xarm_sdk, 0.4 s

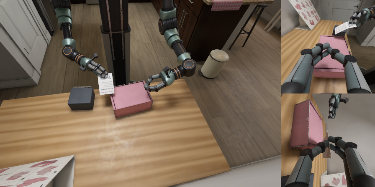R 327 -126 949, 71 69 -15, 22 -2 97, 0, tips 0 -5 145, 12 7 146, -12 7 147. L 446 83 946, 7 -94 -34, -100 -7 0, 0, tips 0 5 144, 12 -4 146, -12 -4 146. Base. Camera 868 -95 1506, -56 19 -81, 24 97 6
right.set_servo_cartesian([326.8, -125.7, 949.2, 98.8, -9.5, 132.8])
right.set_gripper_position(0)
right.move_thumb(0.0, -5.0, 144.6)
right.move_index(11.5, 7.4, 146.5)
right.move_middle(-11.5, 6.9, 146.5)
left.set_servo_cartesian([446.2, 83.0, 945.8, -179.8, -70.1, -86.2])
left.set_gripper_position(0)
left.move_thumb(0.0, 4.6, 144.2)
left.move_index(11.5, -3.6, 145.9)
left.move_middle(-11.5, -4.1, 146.0)
base.move(0.0, 0.0, 0.0)

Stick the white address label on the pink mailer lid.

right.set_servo_cartesian([370.4, -60.6, 946.8, 101.8, -11.8, 136.7])
right.move_thumb(0.0, 9.0, 136.9)
right.move_index(11.5, -4.4, 141.4)
right.move_middle(-11.5, -5.0, 141.2)
left.set_servo_cartesian([446.4, 83.5, 945.7, -179.8, -70.2, -86.2])
left.move_thumb(0.0, 4.5, 144.1)
left.move_index(11.5, -3.0, 146.1)
left.move_middle(-11.5, -4.3, 145.8)
base.move(0.0, 0.1, 0.0)
